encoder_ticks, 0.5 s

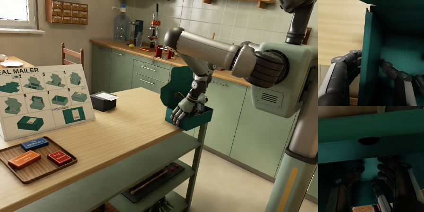R joints 92 32 -112 108 -49 2 -13, 473 -42 848, -2 36 -93, -100 6 4, 30, tips 0 -25 145, 23 24 146, 0 23 147, -23 23 147. L joints 101 14 -122 116 -68 -21 -82, 476 90 848, 32 10 -94, -2 -99 -11, 30, tips 0 27 145, 23 -20 146, 0 -21 146, -23 -21 146. Torso joints 727. Base. Camera -186 1118 1380, 58 -74 -35, -75 -65 12
3095,2417,771,3273,1485,2074,1904,30,0,-25,145,23,24,146,0,23,147,-23,23,147,3197,2212,658,3371,1275,1812,1113,30,0,27,145,23,-20,146,0,-21,146,-23,-21,146,727,0,0,2048

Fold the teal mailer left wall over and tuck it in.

3083,2422,763,3275,1498,2057,1890,30,0,-25,145,23,33,150,0,23,147,-23,23,147,3197,2258,657,3388,1309,1804,1072,17,0,18,143,23,-20,146,0,-20,146,-23,-20,145,726,0,0,2048
